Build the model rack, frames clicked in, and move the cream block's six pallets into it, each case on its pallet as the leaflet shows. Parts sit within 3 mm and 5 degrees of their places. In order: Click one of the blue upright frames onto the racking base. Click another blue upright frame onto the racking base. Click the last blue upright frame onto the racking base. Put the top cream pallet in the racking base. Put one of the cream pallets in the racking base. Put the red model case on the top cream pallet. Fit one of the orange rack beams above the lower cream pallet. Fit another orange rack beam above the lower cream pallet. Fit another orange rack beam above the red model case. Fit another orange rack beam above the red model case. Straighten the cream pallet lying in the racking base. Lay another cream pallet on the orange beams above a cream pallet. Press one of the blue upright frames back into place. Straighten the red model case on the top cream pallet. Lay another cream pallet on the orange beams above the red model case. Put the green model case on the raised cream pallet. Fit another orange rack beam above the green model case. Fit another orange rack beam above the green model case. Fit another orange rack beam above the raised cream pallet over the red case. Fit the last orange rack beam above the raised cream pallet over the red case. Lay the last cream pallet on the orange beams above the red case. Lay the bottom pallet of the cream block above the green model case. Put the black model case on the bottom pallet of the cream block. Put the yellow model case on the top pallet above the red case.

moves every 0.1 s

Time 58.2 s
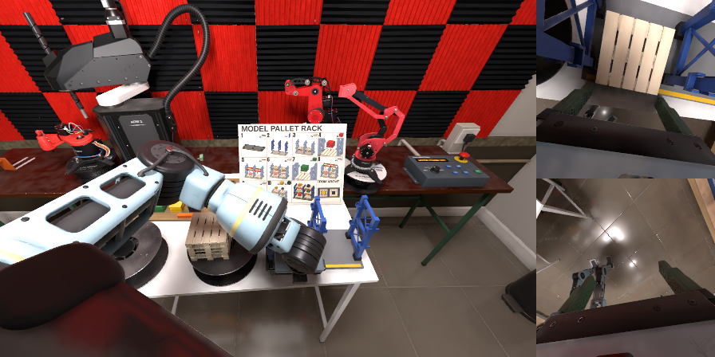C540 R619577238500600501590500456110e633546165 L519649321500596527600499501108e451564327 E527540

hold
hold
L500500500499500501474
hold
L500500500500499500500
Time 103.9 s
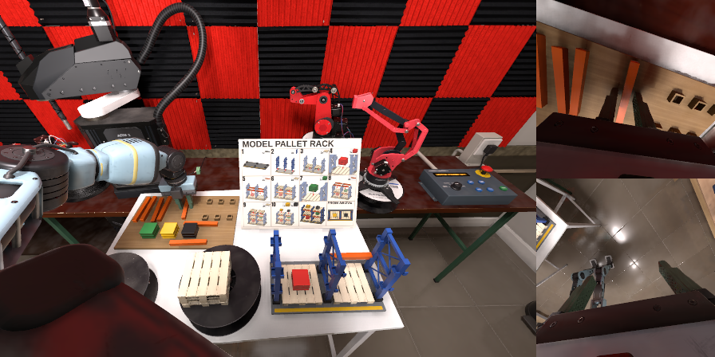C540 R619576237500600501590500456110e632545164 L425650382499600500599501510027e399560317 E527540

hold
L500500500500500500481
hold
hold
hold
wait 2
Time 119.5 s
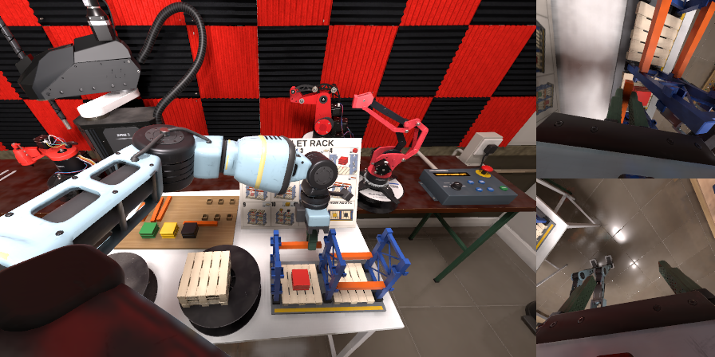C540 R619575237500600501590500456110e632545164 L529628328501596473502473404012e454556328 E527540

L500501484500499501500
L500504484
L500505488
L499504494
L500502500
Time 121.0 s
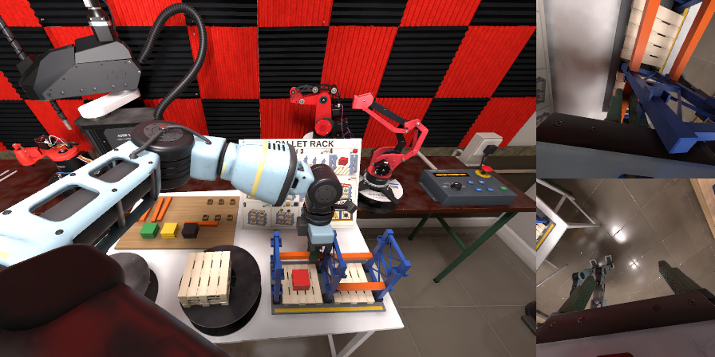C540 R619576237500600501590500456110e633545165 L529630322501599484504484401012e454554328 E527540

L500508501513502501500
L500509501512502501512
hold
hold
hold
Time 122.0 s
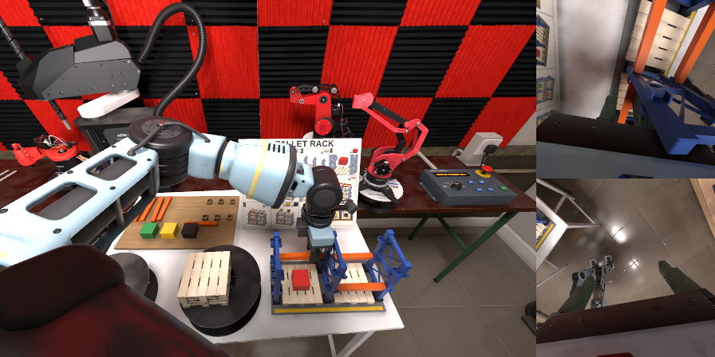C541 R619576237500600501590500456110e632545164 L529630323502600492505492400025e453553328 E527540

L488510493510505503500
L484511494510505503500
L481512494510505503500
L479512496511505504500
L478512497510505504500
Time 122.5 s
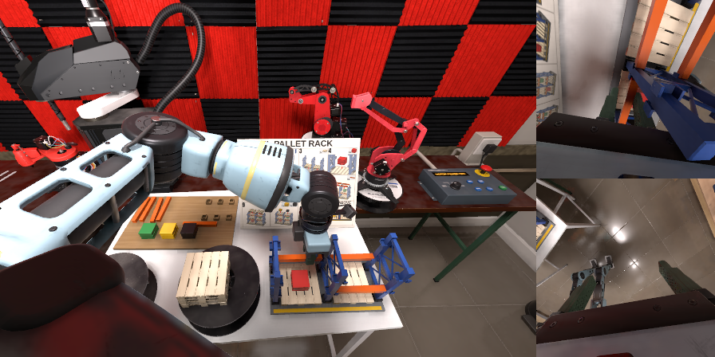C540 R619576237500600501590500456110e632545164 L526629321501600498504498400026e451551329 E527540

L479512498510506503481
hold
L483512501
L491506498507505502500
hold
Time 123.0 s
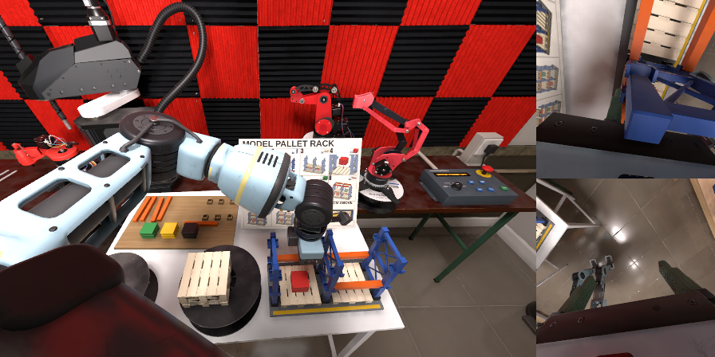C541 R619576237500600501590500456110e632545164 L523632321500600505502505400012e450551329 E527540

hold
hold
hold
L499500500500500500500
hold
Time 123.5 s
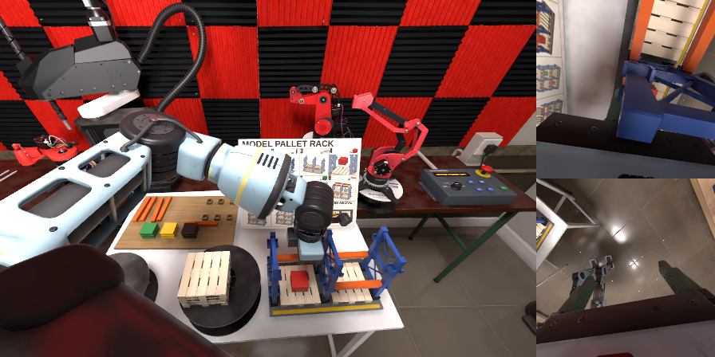C540 R619576237500600501590500456110e632545164 L523632322500600507503507400012e450550329 E527540

hold
hold
L500500500500500500500
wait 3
L500500500500501500512
hold
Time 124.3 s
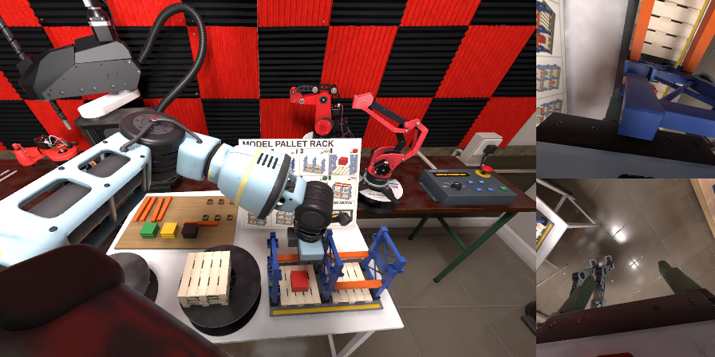C540 R619576237500600501590500456110e632545164 L523632322500600507503507400022e450551329 E527540

hold
L500500500500500500500
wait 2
L492493498500503502500
L486483496500504503500
L490470497
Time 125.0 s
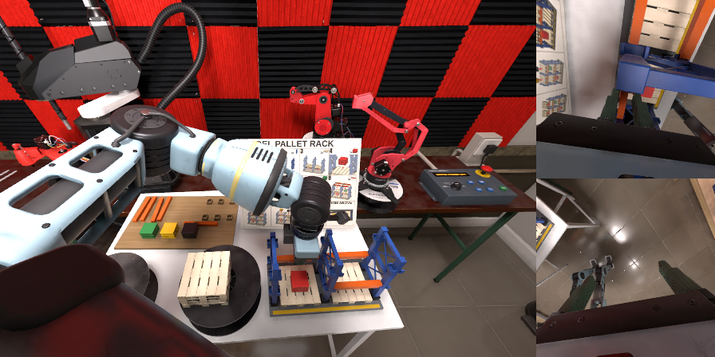C540 R619576237500600501590500456110e632545164 L519627321498600507499507400024e448548329 E527540

L496461499
L499455500e493474499
L499453500499500500500e494473498
L492456504500498499500e486477498
L482463510501495499476e477482498
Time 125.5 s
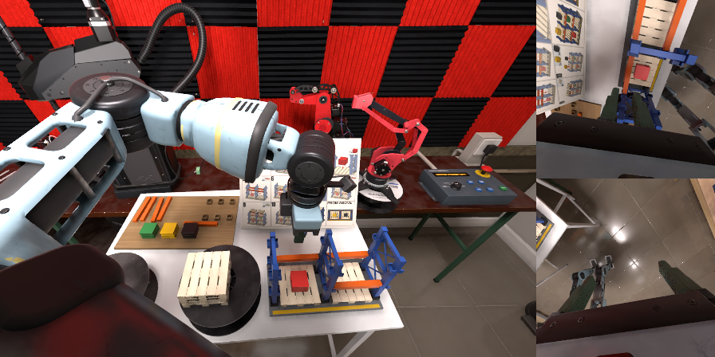C540 R619576237500600501590500456110e632545164 L516603322499600507502507400024e442536329 E527540

L469476518502490498500e463490498
L458490523502487497500e450496496
L453502526502485497500e447504494
L453506526503485496500e449505490
L453512525503485497500
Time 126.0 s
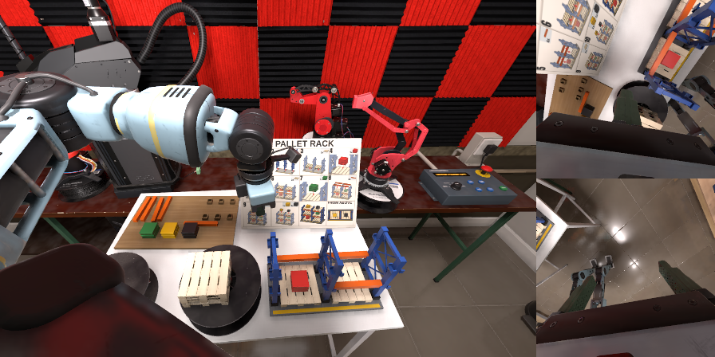C540 R619576238500600501590500456110e633546165 L493601335503599512527511404000e417535325 E527540

L455513526503485497500
L454517525503486497500
L454514526503486496500
L454514526503485497500
L454514526503485497500
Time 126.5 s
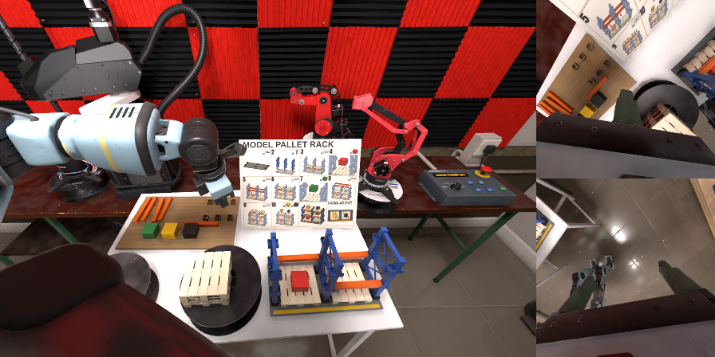C540 R619577238500600501590500456110e633546165 L468609349505598518553513416000e394542316 E527540

L454515525503485497500
L454514526503485496500
L454514525503486497500
L454514525504486497500
L454514525504485497500
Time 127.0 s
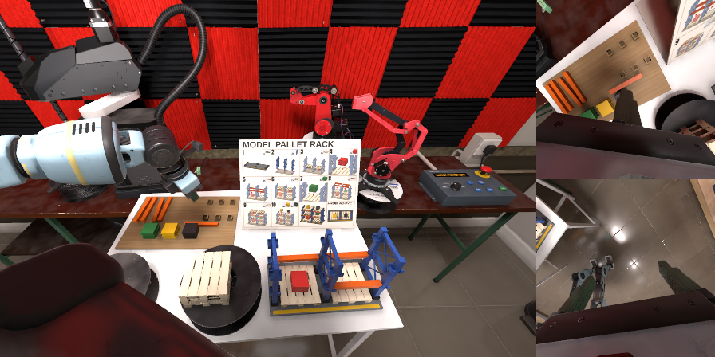C540 R619577238500600501590500456110e633546164 L443617363506597525575513435000e380548304 E527540

L453514526503485497500
L453514526503485496500
L453514525503485496500
L454514525503486497500
L454513525504486497500
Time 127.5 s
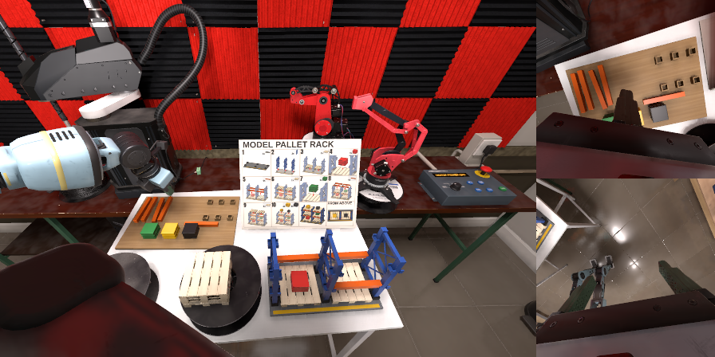C540 R619577238500600501590500456110e633546165 L418625376504595532590510458000e374550297 E527540

L454513525504485497500
L453514525503485497500
L453514525503486496500
L455514524503486496500e505500508
L462516522503488497500
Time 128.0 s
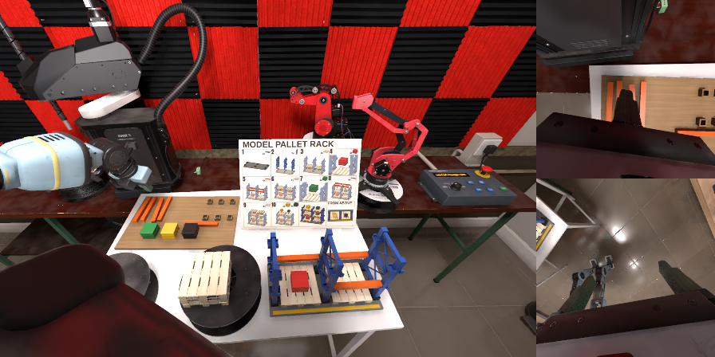C540 R619576237500600501590500456110e633545164 L393632389501593537599505484000e375551298 E527540

L468516522503490498500
L479521517502493499500
L490524512501496500500
L496520508
L499514505
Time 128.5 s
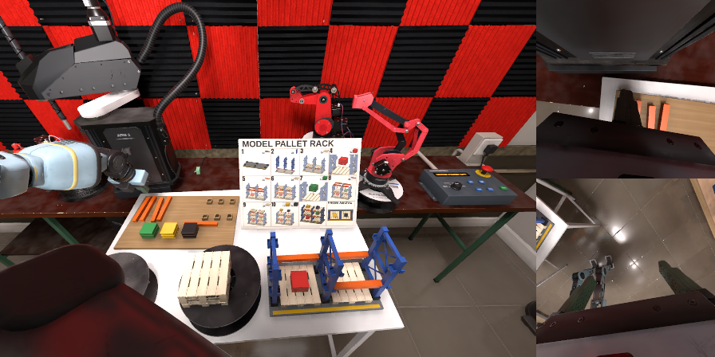C540 R619576237500600501590500456110e632545164 L385643396499592539600504493000e382555305 E527540

L500508503
hold
hold
hold
hold
L503504502502498499500
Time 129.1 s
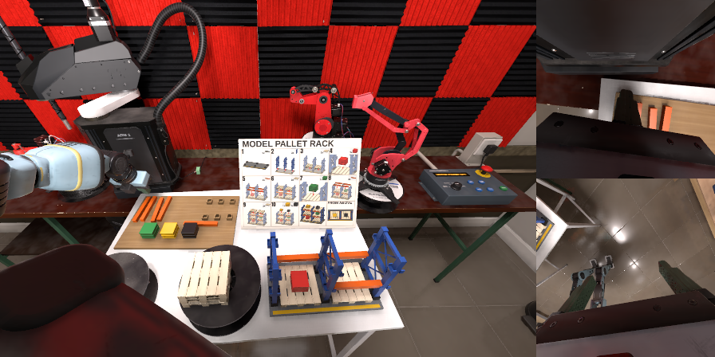C540 R619576237500600501590500456110e632545164 L385644397499592540600504494000e383556307 E527540

L505508503503497498500
L504510498502498498500
L501508492
L500505485
L499502481
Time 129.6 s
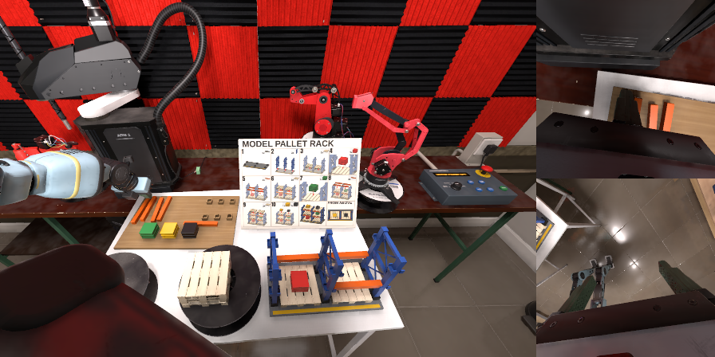C540 R619576237500600501590500456110e632545164 L386648393500591542600502496000e381557305 E527540

L500501479
L500501478
L500500479
L499500480
L499496484
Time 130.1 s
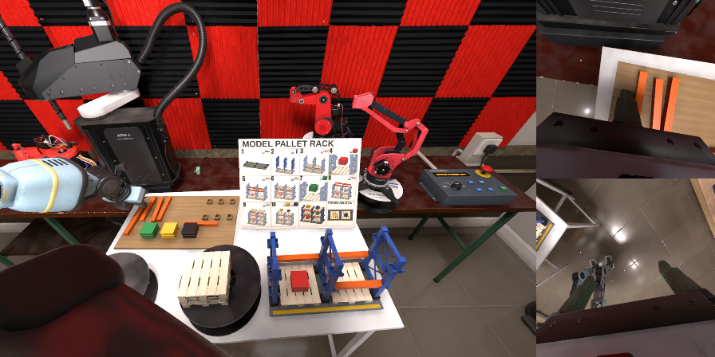C540 R619576237500600501590500456110e632545164 L386648381500591542600502496000e374554296 E527540

L500491488
L500488495
L500488500
hold
L500498501
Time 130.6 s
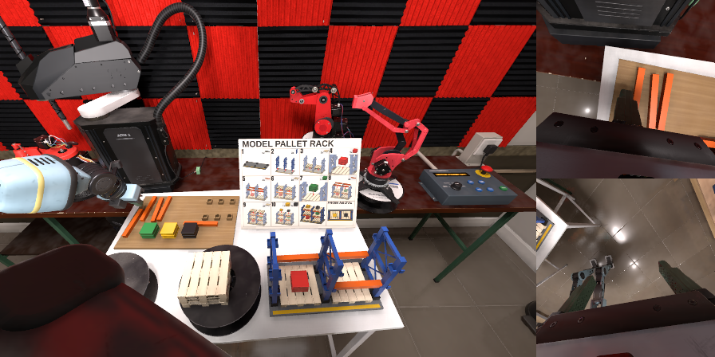C540 R619576237500600501590500456110e632545164 L386643380500591542600502496000e370552292 E527540

L500500500
hold
L500500499499500500524
L500500495496500500500
L500500490493500500500
L500499483489500500500
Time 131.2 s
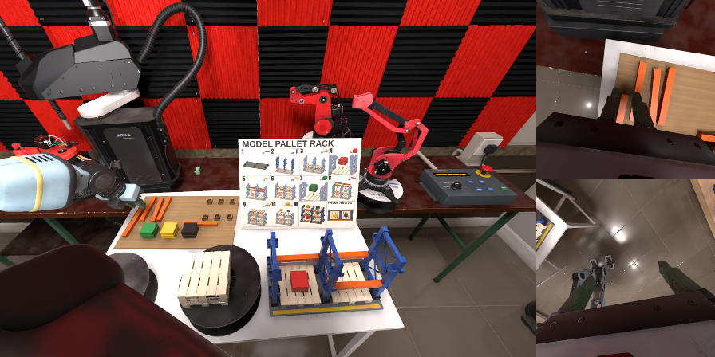C540 R619576237500600501590500456110e632545164 L386643376500594535600501496024e370552292 E527540

L500499478485500500500
L500499475483500500500
L500499475483500500500
L500499477484500500500
L500499481487500500500
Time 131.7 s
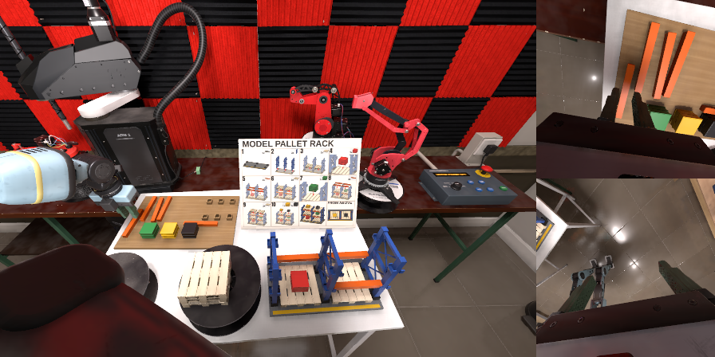C540 R619576237500600501590500456110e632545164 L386642364500600506600500496024e371552292 E527540

L500503487491500500500
L499506493495500500500
L499505497
hold
hold
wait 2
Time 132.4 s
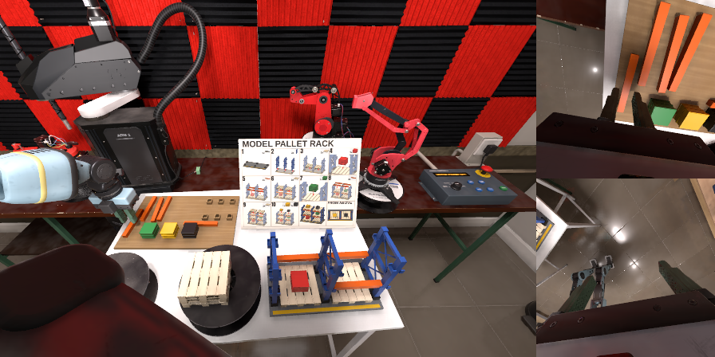C540 R619576237500600501590500456110e632545164 L385644361500600500600500496024e371552293 E527540

L500507501500501501500
L500514501499501502500
L501514501
L501509501e504499505
Le502498503
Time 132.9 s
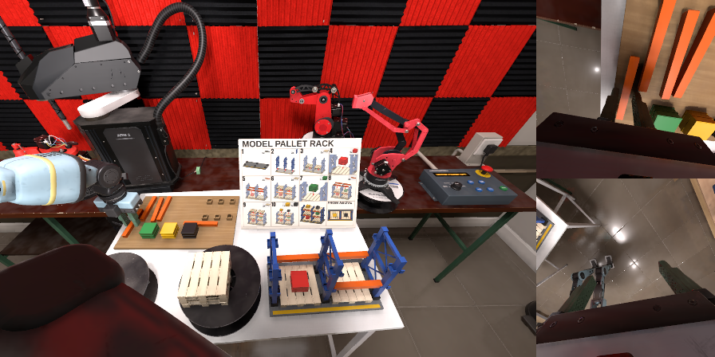C540 R619576237500600501590500456110e632545164 L385649361498600499600502495024e374553296 E527540

L500501500
hold
L500500500500500500483
hold
hold
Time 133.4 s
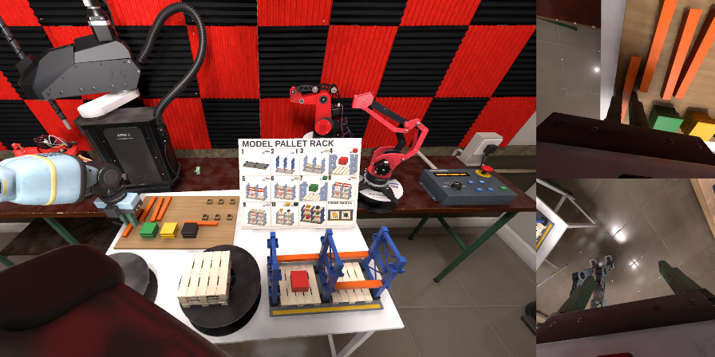C540 R619575237500600501590500456110e632545164 L385649361498600499600502495012e374553297 E527540

hold
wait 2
L500489500
L502478498500501500500
L513471493501504500500
L524470488501508501500
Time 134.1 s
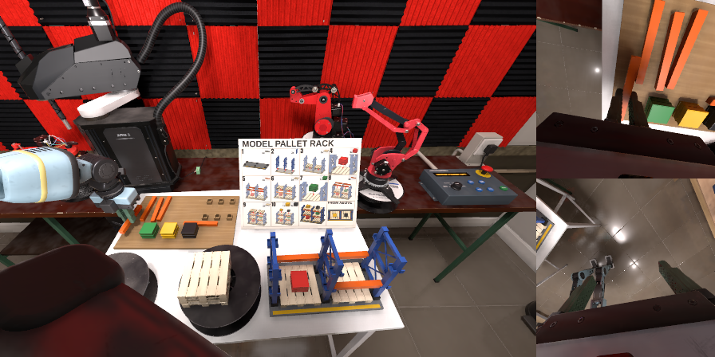C540 R619575237500600501590500456110e633545164 L388641360498600500600502493012e371551292 E527540

L535474483501511502500
L541479480502513502500
L543481478502514502500
L544481478501514502500
L544482478501514502500
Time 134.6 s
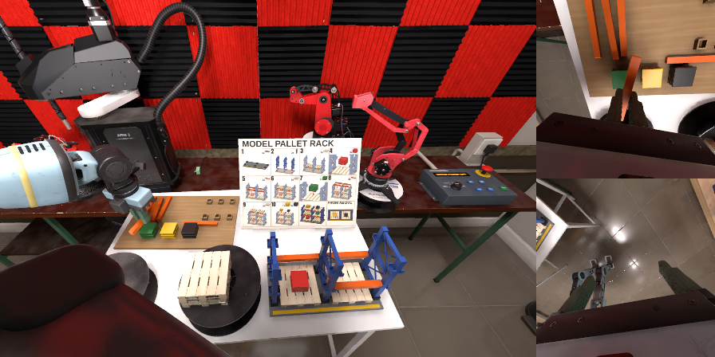C540 R619576237500600501590500456110e633545164 L409628350494600505595507469012e368550287 E527540

L544482478502514501500
L544482479502514501500
L544482479501514502500
L545482478501513502500
L545481479502513502500e515492523
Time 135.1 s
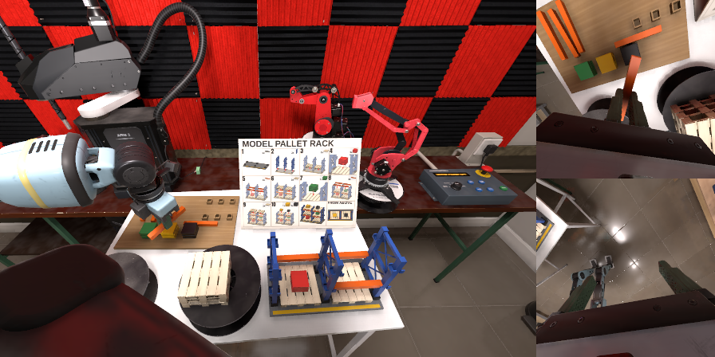C540 R619576237500600501590500456110e633545164 L434618338493599510584511446012e371549293 E527540

L544481479502514502500
L544481479502514502500
L544483478501514502500
L545482478502514502500
L545482478502514502500e539486531
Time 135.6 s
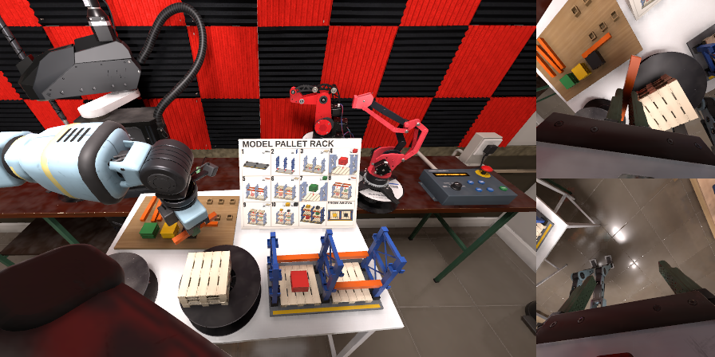C540 R619576237500600501590500456110e633545164 L458608326492598517566517427012e385544309 E527540

L545481478502514502500e544483530
L544481478502514502500e546484527
L544483478502514502500e549485524
L546485477502514502500e555483521
L546488476501514502500e558486517
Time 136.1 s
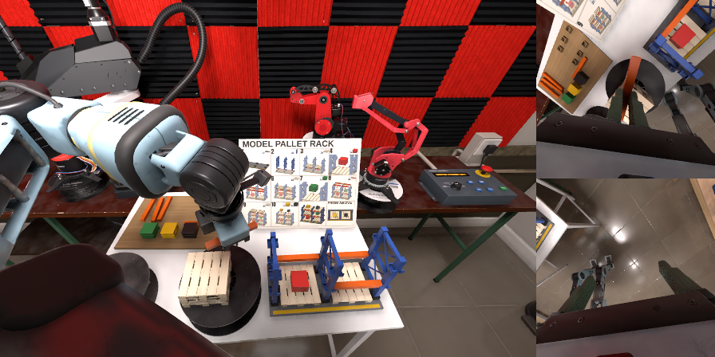C540 R619576237500600501590500456110e633545165 L483599315493597523544524413012e412536324 E527540

L546492476502514502500e558488513
L546496475502514502500e561490508
L546499474502514501500
L546504473502514501500
L544508474502514502500
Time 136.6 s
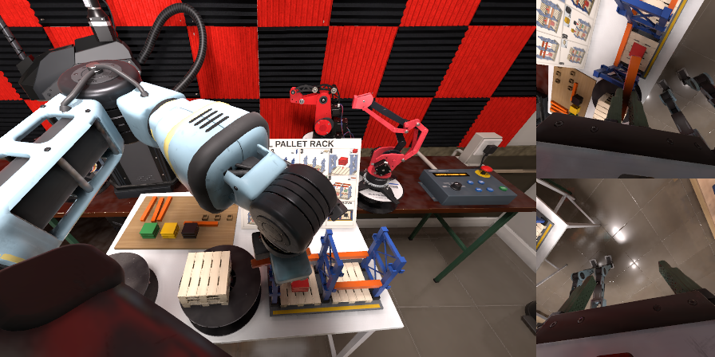C540 R619576237500600501590500456110e633545165 L508597301496596528518528406012e446531328 E527540

L540514477502512502500
L527528486501508501500e537514494
L512541496500504500500e519522498
L503546502e508526501
L500544503
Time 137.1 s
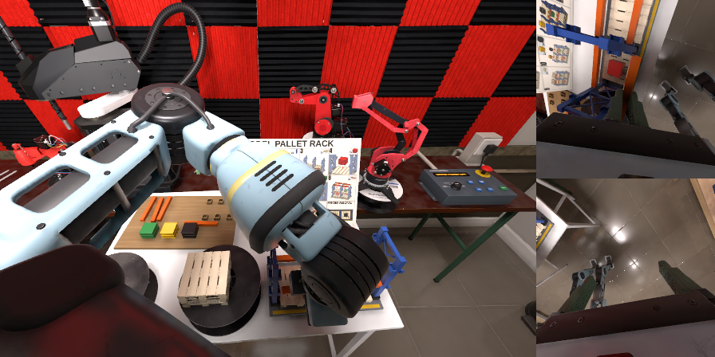C540 R619576237500600501590500456110e633545164 L520614294497595530505530405012e464540326 E527540

L499536503501500499500
L499527504
L499519505
L499514505
hold
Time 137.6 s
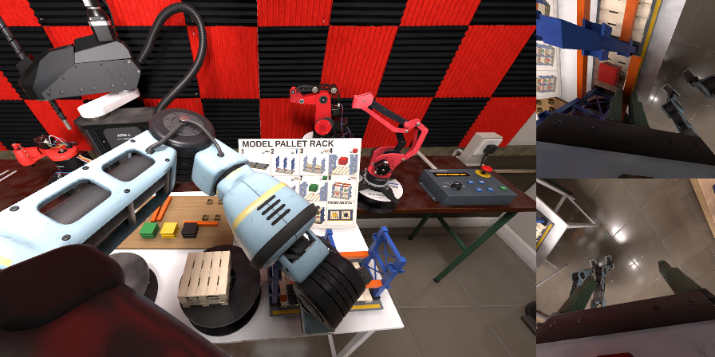C540 R619576237500600501590500456110e633545164 L520628296498595531505531405012e464549326 E527540

L500502500
L500500500
hold
hold
L499500509499500500500
L498500516498500500500
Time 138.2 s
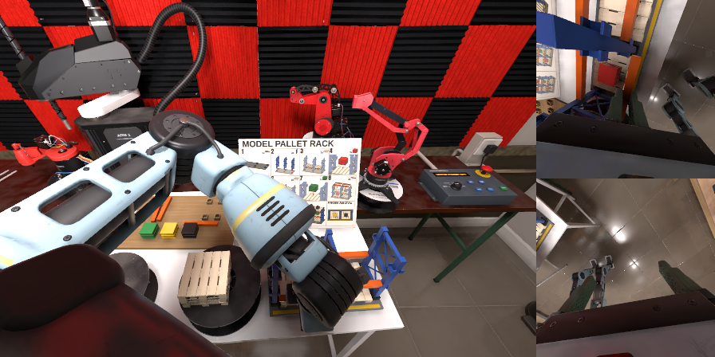C540 R619576237500600501590500456110e632545164 L520628298498595530505530405012e463549326 E527540

L498502516498500500500
L499504511
hold
L500502501
L500501499
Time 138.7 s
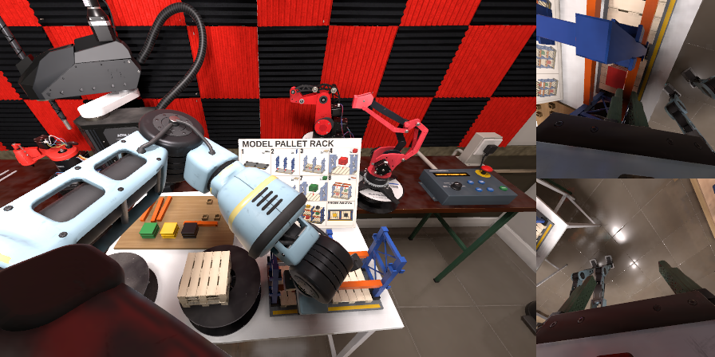C540 R619576237500600501590500456110e632545164 L519630303498596529505529404012e459550327 E527540

L500501498499500501500
L501500498498500500500
L501500498497500500500
L500500499494500500500
L500500499492500499500e490499502
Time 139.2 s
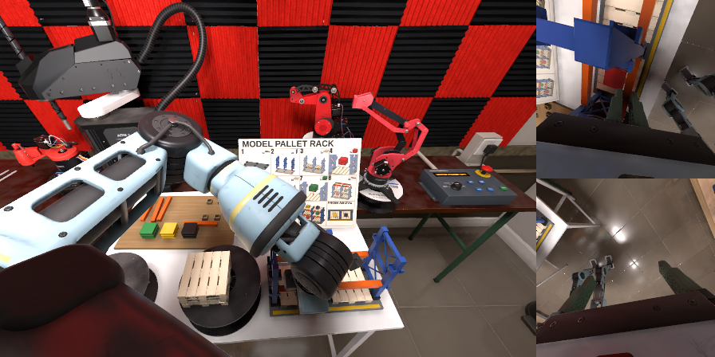C540 R619576237500600501590500456110e632545164 L519630302498597523505524403012e458550328 E527540

L500501500491500499500
L500502500492500499500
L500503500493500499500
L500503501494500499500
L500503501495500500500
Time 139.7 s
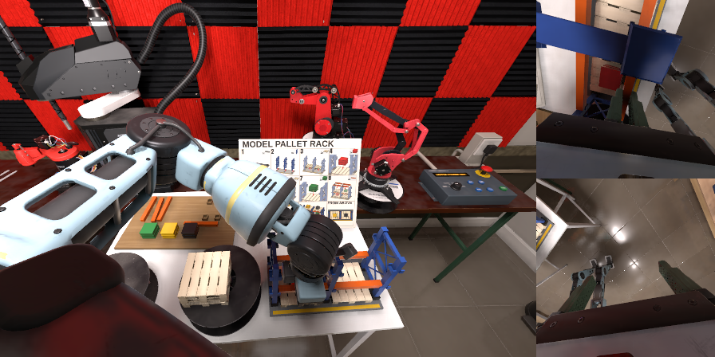C540 R619576237500600501590500456110e633545164 L519631302500600509505509401012e452552329 E527540

L500502501497500500512
L500501501498500500500
hold
hold
hold
hold
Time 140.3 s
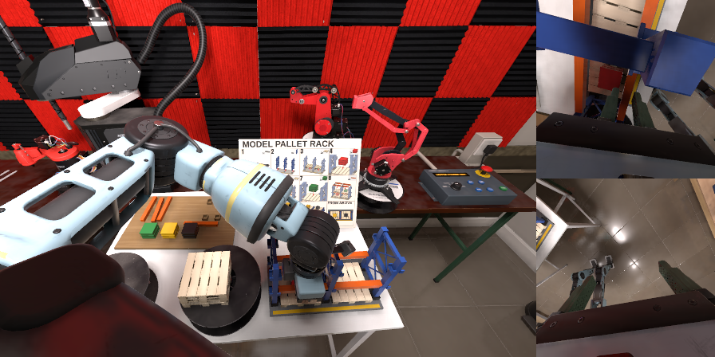C540 R619576237500600501590500456110e633545164 L519632303499600506505506400024e451553329 E527540

L500489499
L500476499
L500464500e496477501
L500457500e496473500
L500453500e496473499
